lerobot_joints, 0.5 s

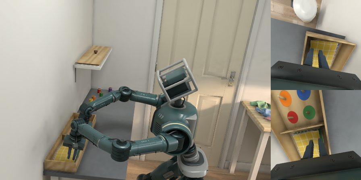R joints 101 -2 -109 51 -76 76 142, 594 20 838, 17 0 -99, -99 0 -17, 17. L joints 93 35 -91 75 -94 84 -49, 593 210 840, 17 0 -99, 99 0 17, 17. Torso joints 246. Base. Camera 256 1441 1752, 2 -93 -36, -100 -5 9
{"right_j1.pos": 101.3, "right_j2.pos": -2.4, "right_j3.pos": -109.0, "right_j4.pos": 51.1, "right_j5.pos": -76.3, "right_j6.pos": 76.3, "right_j7.pos": 141.6, "right_grip.pos": 15, "left_j1.pos": 93.1, "left_j2.pos": 34.6, "left_j3.pos": -90.8, "left_j4.pos": 75.1, "left_j5.pos": -94.4, "left_j6.pos": 84.2, "left_j7.pos": -49.0, "left_grip.pos": 15, "t1.pos": 246.4, "forward.pos": 0.0, "left.pos": 0.0, "turn_left.pos": 0.0}

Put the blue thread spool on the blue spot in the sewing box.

{"right_j1.pos": 103.2, "right_j2.pos": -4.1, "right_j3.pos": -106.3, "right_j4.pos": 45.3, "right_j5.pos": -72.4, "right_j6.pos": 83.3, "right_j7.pos": 137.5, "right_grip.pos": 15, "left_j1.pos": 96.2, "left_j2.pos": 32.7, "left_j3.pos": -89.2, "left_j4.pos": 70.8, "left_j5.pos": -90.1, "left_j6.pos": 90.9, "left_j7.pos": -51.6, "left_grip.pos": 15, "t1.pos": 246.4, "forward.pos": 0.0, "left.pos": -0.2, "turn_left.pos": 0.0}
